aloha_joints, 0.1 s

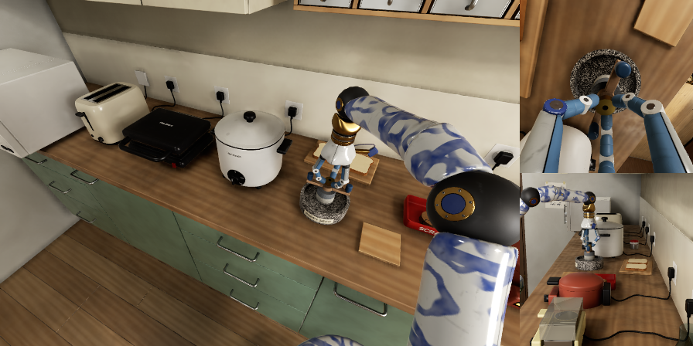R joints -4 40 40 67 -25 81 -133, 553 238 130, 0 0 -100, -99 11 0, 23, tips 0 -20 144, 15 9 145, -17 10 144. Torso joints 499. Base. Camera 12 190 628, 64 35 -69, 48 -88 0
[-0.066, 0.704, 0.702, 1.163, -0.439, 1.422, -2.321, 0.16, 0.000, -0.020, 0.144, 0.015, 0.009, 0.145, -0.017, 0.010, 0.144, 0.499, 0.000, 0.000, 0.000]

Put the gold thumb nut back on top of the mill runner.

[-0.113, 0.688, 0.607, 1.156, -0.376, 1.408, -1.908, 0.06, 0.000, -0.009, 0.139, -0.003, 0.002, 0.135, 0.001, -0.001, 0.134, 0.498, 0.000, 0.000, 0.000]
